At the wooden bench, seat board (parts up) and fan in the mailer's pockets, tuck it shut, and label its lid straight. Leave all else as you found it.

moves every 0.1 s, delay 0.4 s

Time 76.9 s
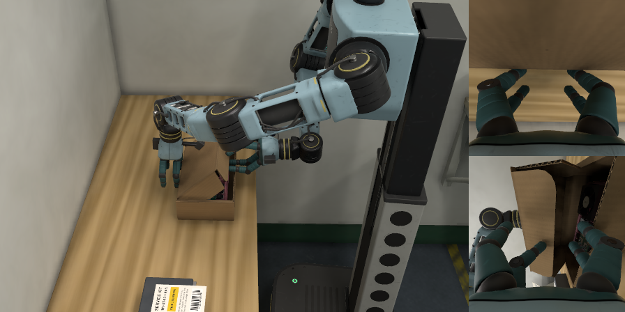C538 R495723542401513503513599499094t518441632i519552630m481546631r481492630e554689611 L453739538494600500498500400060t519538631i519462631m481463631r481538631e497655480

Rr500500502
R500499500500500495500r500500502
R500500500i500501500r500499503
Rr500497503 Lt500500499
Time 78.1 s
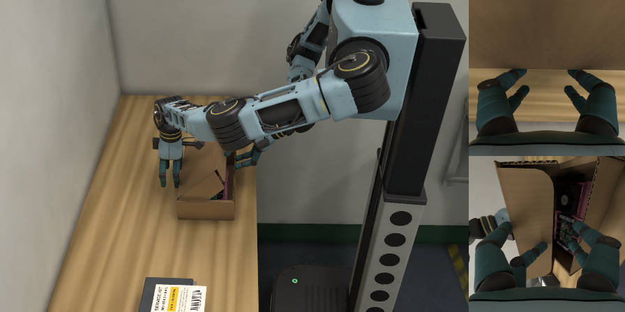C538 R494722542416554501554584499090t518441631i519547631m481546631r481493630e552685617 L453739538494600500498500400060t518538631i519462631m481463631r481538631e497655480

R499500499500501510500t500505501r500501500
R498500499501501512500t500506501r500505500 Lt501500500
R498501499501501501500r500507501
R499502500500500488500t500502501r500507501
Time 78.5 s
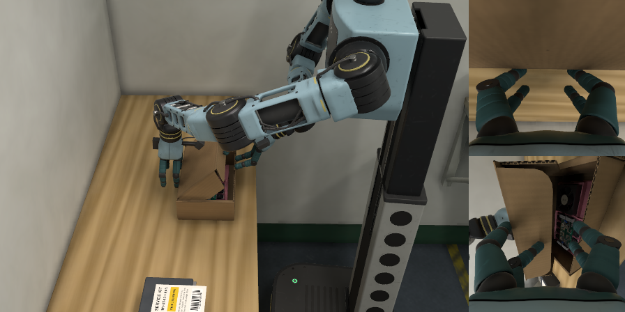C538 R494722542416554501554584499090t518440632i519547631m481546631r481488630e552685617 L453739538494600500498500400060t518538631i519462631m481463631r481538631e497655480

R501506500500500482500t500496499r500498501
R503511500500500483500t500495499r500493501
R505516499500500487500r500490501
R506519499500500490500r500489502 Lt500499501
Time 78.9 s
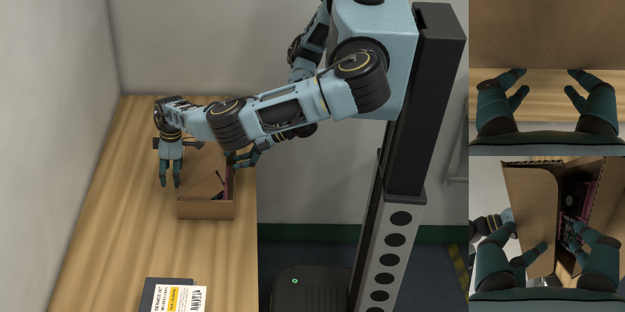C538 R494722542412548502548588499085t518446632i519547631m481546631r481495629e552686616 L453739538494600500498500400060t519538631i519462631m481463631r481538631e497655480

R506518500500500493500r500487503
R504514500t500502500r500487504
R502509500t500503501r500492504
R501505500t500506502r500498503
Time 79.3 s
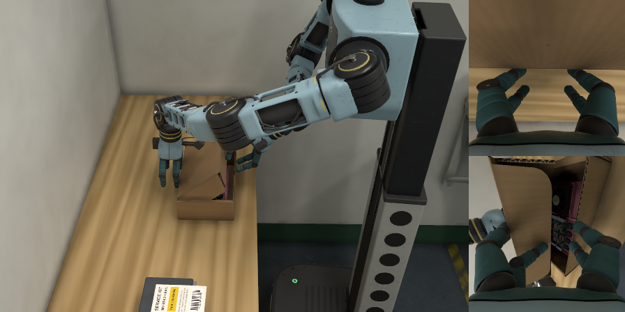C538 R495726542422563502563578499090t518440631i519547631m481546631r481493628e552686616 L453739538494600500498500400060t519538631i519462631m481463631r481538631e497655480

Rt500507502r500503502 Li500501500
Rt500508502r500505501 Lt500500499
hold
hold
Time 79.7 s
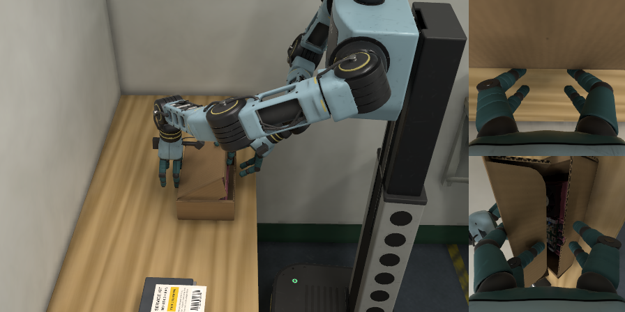C538 R496730542425566502566575499091t518439631i519547631m481546631r481489630e552686616 L453739538494600500498500400060t519538632i519462631m481463631r481538631e497655480

hold
hold
R501504500
R502508500500500499500
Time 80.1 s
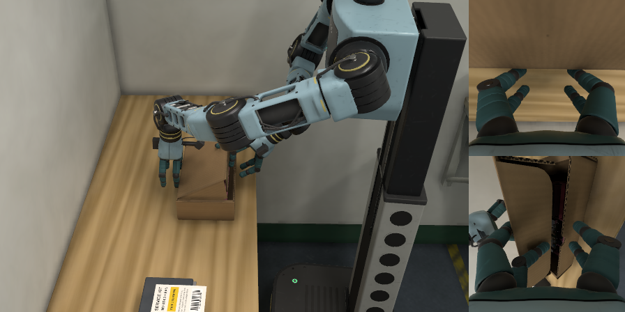C538 R496730542425566502566575499085t518446633i519547631m481546631r481498629e552686616 L453739538494600500498500400060t519538631i519462631m481463631r481538631e497655480

R505512499500501496500
R507514499500501492500
R508510500500501485500
R509505500499500477500
R510501500499500472500
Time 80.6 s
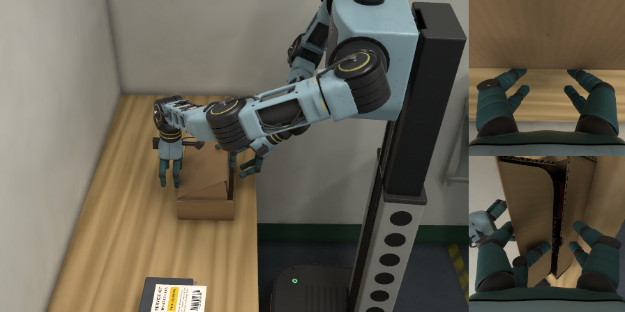C538 R497731542425566502566575499084t518446633i519547631m481546631r481499629e553686616 L453739538494600500498500400060t519538631i519462631m481463631r481538631e497655480

R513501499499500471500
R514505499499500476500t500496499r500494500
R513510499499500482500t500492498r500493499
R510515499t500491497r500495499 L501499499
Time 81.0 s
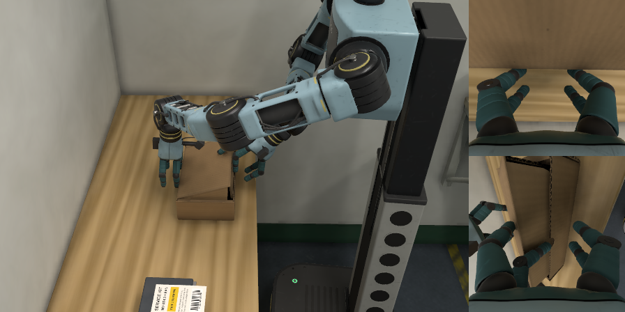C538 R499735542435576502576565498085t518445633i519547631m481546631r481500628e552687615 L453739538494600500498500400060t519538631i519462631m481463631r481538631e497655480

R507517499500500495500t500495498r500498500
R504513499t500501500r500501500
Rt500510503
R501503500t500518505r500501500
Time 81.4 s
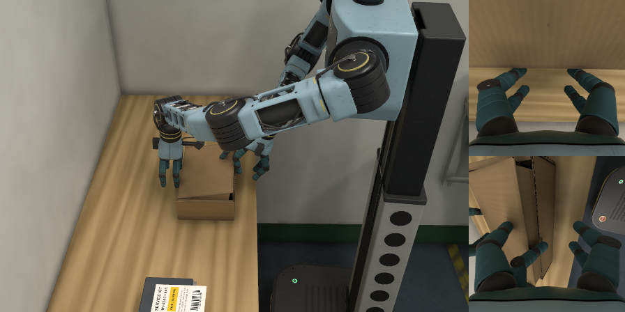C538 R503737542458591501591542497091t518439631i519547631m481546631r481493630e550686614 L453739538494600500498500400060t519538631i519462631m481463631r481538631e497655480

Rt500523505
R501499500500500500500t500523504
Rt500516503
Rt500509502
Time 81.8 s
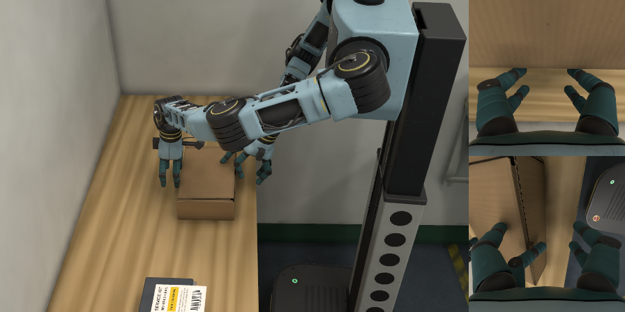C538 R505741542462592501592539497096t518435629i519547631m481546631r481492629e551687613 L453739538494600500498500400060t519538631i519462631m481463631r481538631e497655480

Rt500500501
Rt500493498
Rt500487496
R501503500t500484493
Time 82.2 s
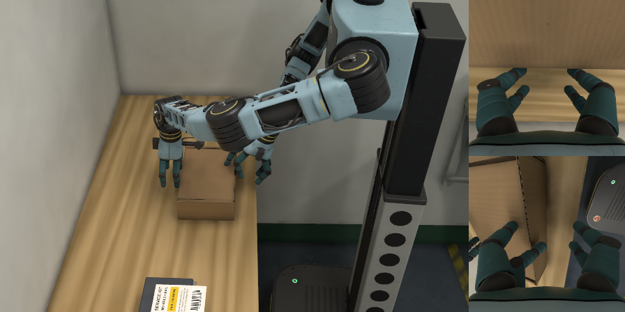C538 R505740542461592501592539497081t518449634i519547631m481546631r481492629e551687613 L453739538494600500498500400060t519538631i519462631m481463631r481538631e497655480

R502503500499499498500t500486494
R504506500t500498500m500501500r500500501
R503509500t500505503
R503509500500500499500r500500501
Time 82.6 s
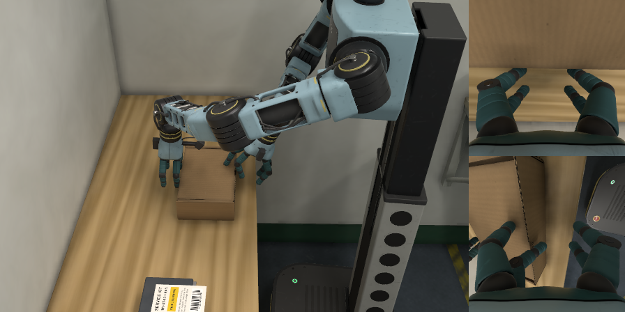C538 R505741542461592501592539497088t518442632i519547631m481546631r481492629e551687613 L453739538494600500498500400060t519538631i519462631m481463631r481538631e497655480

R502507500t500507503r500500501
Rt501513506
Rt501520507
R500503500t501525508
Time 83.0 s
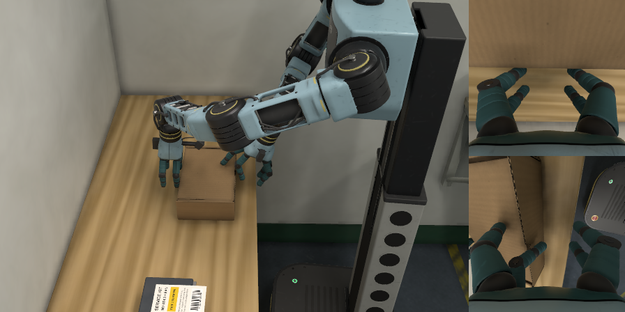C538 R505742542463593500593537498099t518432628i519547631m481546631r481492630e551687613 L453739538494600500498500400060t519538631i519462631m481463631r481538631e497655480

R500501501t500530507
R501493501t500533506 Lt500501501
R502482501
R503475500t499526503
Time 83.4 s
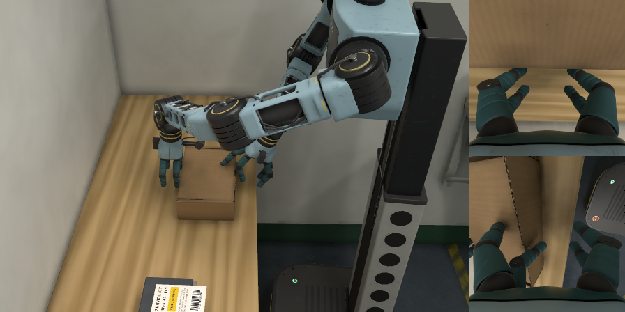C538 R506743542461592501592539498099t519431629i519547631m481546631r481492631e552687613 L453739538494600500498500400059t519538631i519462631m481463631r481538631e497655480

R503474500t499513500 Lt500499500
R501479500t499488497
Rt500478496
R500494500t500479496
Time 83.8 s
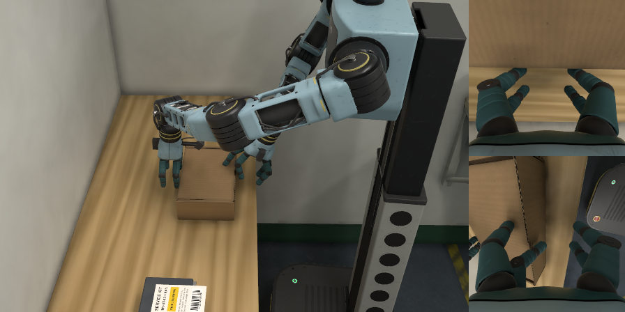C538 R505740542461592501592539498083t519448634i519547631m481546631r481492631e551687614 L453740538494600500498500400060t519539631i519462631m481463631r481538631e497655480

Rt501488498
Rt501494499
hold
R501499500t500509500i500491500m500490500r500493500 L501497500t500492499i500508500m500508500r500492500
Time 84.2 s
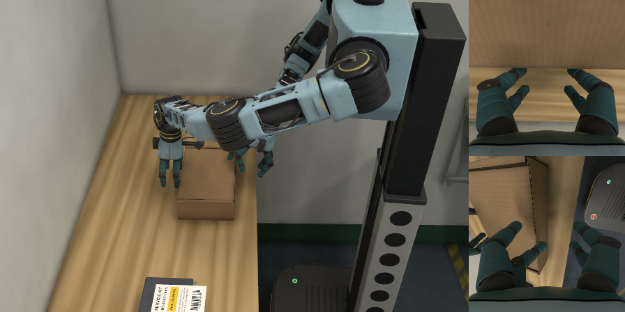C538 R506734542463593500593537498081t518450633i519547631m481546631r481492631e550686614 L453739538494600500498500400060t519538632i519462631m481463631r481538631e497655480

R499495501500500499500t500512500i500487500m500487500 L501492499t500488499i500512500m500512500r500488500
R494490504500500498500t500511499i500487500m500487500 L502484498500501501500t500488500i500512500m500512500r500488500
R485485511500500495500t500511499i500488500m500488500 L504476493500503502500t500492500i500509500m500509500r500491500
R475483518500500492500t500512500i500488500m500488500r500499500 L507470485499506505500t500491498i500515496m500515496r500485496
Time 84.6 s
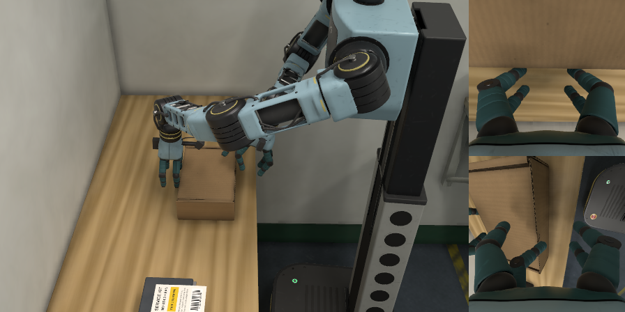C538 R506733542463593501593537498093t519438631i519547631m481546631r481492631e550686614 L453739538494600500498500400059t519538631i519462631m481463631r481538631e497655480

R463483527500500489500t500513500i500488500m500488500 L511469473499511509500t500496500i500505500m500505500r500495500
R453484533500500486500t500513500i500488500m500488500 L516472460498516513500t500490498i500514496m500514496r500485496
R446485538500500484500t500512500i500488500m500489500 L522480447496521517500t500501501i500498501m500497501r500502501
R444486539500500483500t500512500i500495500m500496500 L526487438494524519500t500502501m500496502e514480429
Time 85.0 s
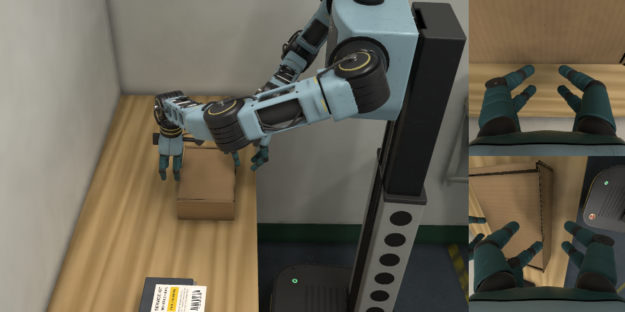C538 R504731543465594500594535498066t519451631i519534631m481533631r481486631e548685615 L453735537493600500497500400035t519525631i519474631m481474631r481526631e496653477

R447488538500500484500t500512500i500495500m500496500 L529491434492526521500i500494502e521481430
R454490533500500486500t500512500 L530493433491527522500e529484433
R464492526500500490500t500507500i500498500m500499500r500502500 L531494433489526522500e536486435
R475493519500500493500t500508497i500485494m500485494r500515494 L531494433488525522500e542488440
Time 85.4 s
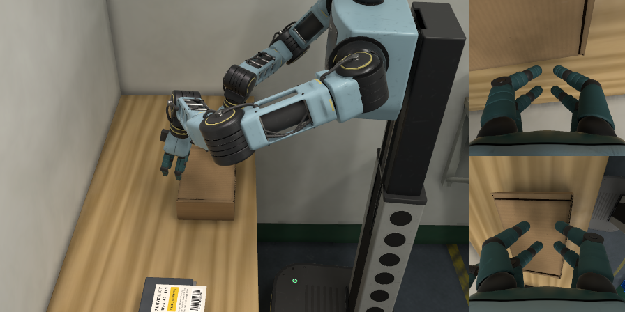C538 R488725555482598500598518498033t519469631i519518631m481518631r481485631e541680618 L457726524477597500479495402018t519518630i519484629m481484629r481516630e495647459

R486496511t500504500i500499500m500499500r500500501 L531497433486524523500
Rt500509497i500487495m500487495r500512495 L530500433484523523500
Rt500497502i500506503m500506503r500493503 L530504434483522523500e564501453
Rt500499501i500506502 L530508433481521523500e566501460
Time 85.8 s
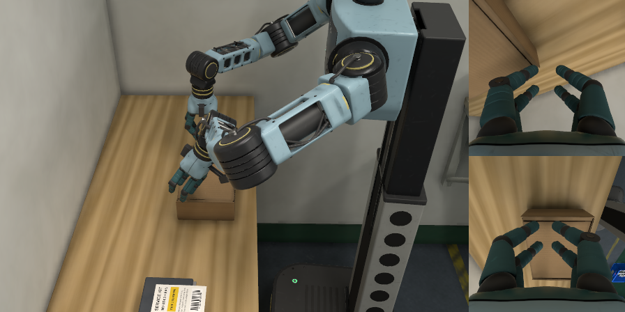C538 R473723566498600500600502498017t519482631i519515631m481515631r481486631e532674617 L465723501453588502455477414025t519521631i519480631m481479631r481521631e504641436

Rr500492502 L529513433479520524500e562500468
L529515432477519524500e551499479
L529518433476517524500e539500486
L530519433476516524500
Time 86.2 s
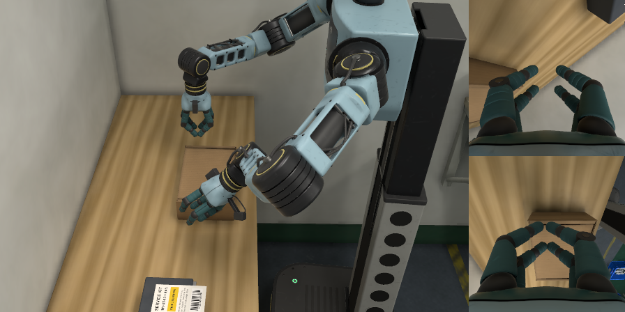C538 R471722568500600500600500498006t519486630i519508629m481509629r481491630e530672617 L473723480433574503444452433025t519521631i519479631m481479631r481521631e521639418

L530519434475515524500
L529518437475513523500
L526517443477511521500e501520505
L522514452480508519500
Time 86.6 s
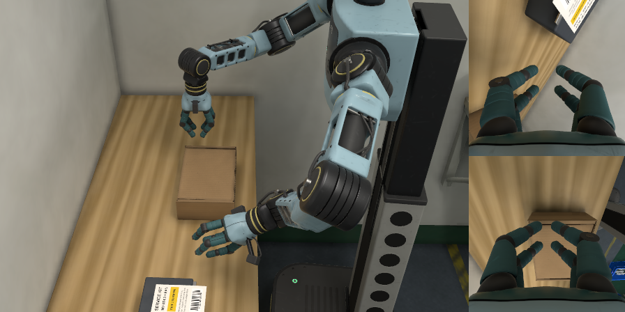C538 R471722568500600500600500498012t519486631i519514631m481514631r481485631e530672616 L481728457416554503450424459025t519521631i519479631m481479631r481521631e539639409

L517510464485506514500
L512506476490503510500
L507503487494501505500
hold
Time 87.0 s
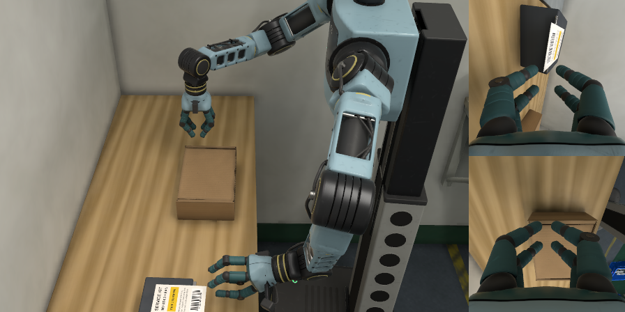C538 R471722568500600500600500498012t519486631i519514631m481514631r481485631e530672616 L488733439406534504466407486026t519521631i519479631m481479631r481521631e542643409

hold
L501499500
hold
hold
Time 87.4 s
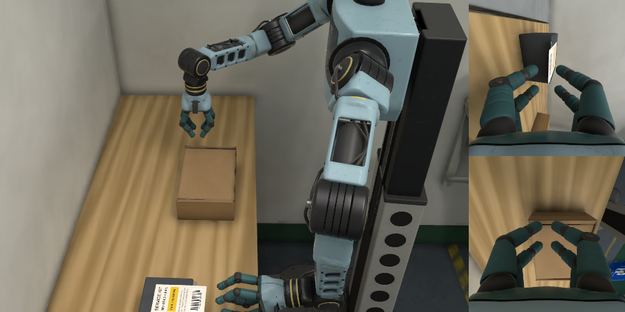C538 R471722568500600500600500498012t519486631i519514631m481514631r481485631e530672616 L492735428402521506479402501025t519521631i519479631m481479631r481521631e542649410

L499500501
L496500501
L489501502
L483501502500500501500
L479501502
L477501501
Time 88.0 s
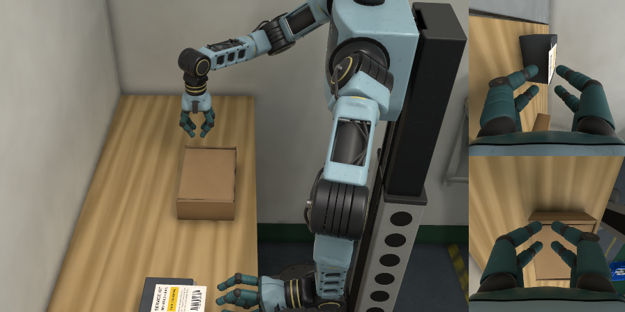C538 R471722568500600500600500498012t519486631i519514631m481514631r481485631e530672616 L492735428402521505479402501025t519521631i519479631m481479631r481521631e542649411

L479501501
L484501501
L491500502
hold
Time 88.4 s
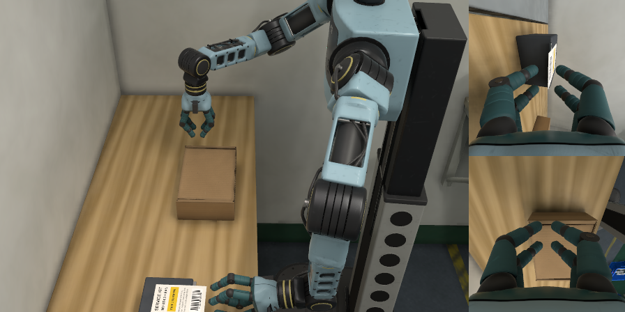C538 R471722568500600500600500498012t519486631i519514631m481514631r481485631e530672616 L488736428402521505479402501025t519521631i519479631m481479631r481521631e540650411

L499499501
hold
hold
Lt500498500i500502500m500503500r500499500
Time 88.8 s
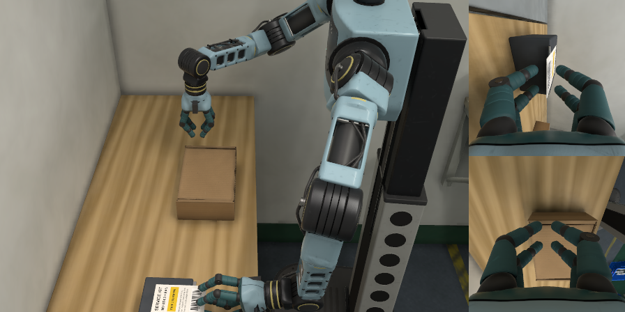C538 R471722568500600500600500498012t519486631i519514631m481514631r481485631e530672616 L482737429402520505480402501025t519521631i519479631m481479631r481521631e539650412

Lt500495500i500504500m500506500r500496500
Lt500495500i500504500
Lt500495500i500504501m500506500r500496501
Lt500495500i500504501m500506500r500496501
Lt500495500i500505500m500506500r500496500
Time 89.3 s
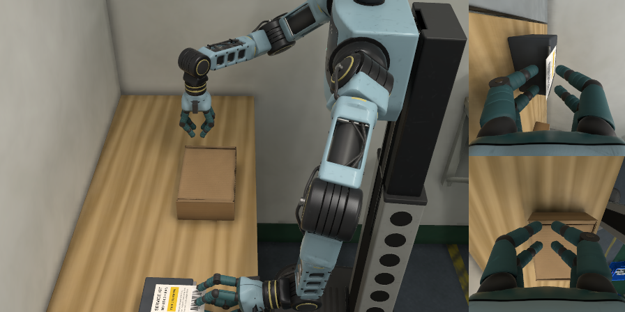C538 R471722568500600500600500498012t519486631i519514631m481514631r481485631e530672616 L481737429402521505479402501025t519520631i519480631m481479631r481521631e539650412

Lt500495500i500506500m500506500r500494500
Lt500495500i500506500m500506500r500494500
Lt500495500i500506500m500506500r500495500
Lt500495500i500506500r500495500
